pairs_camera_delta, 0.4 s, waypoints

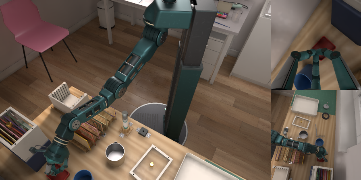R -353 354 855, -27 85 45, 33 -36 87, 3, tips 0 -10 151, 9 5 152, -8 4 152. Base. Camera 959, 0 -65 -76

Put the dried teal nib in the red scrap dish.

position x=+0 y=+2 z=+2 grip=-3 thumb thumb_x=+1 thumb_y=+11 thumb_z=-5 index index_x=-10 index_y=-12 index_z=-8 middle middle_x=+7 middle_y=-8 middle_z=-5 | base forward=+0 left=+0 turn_left=+0.0
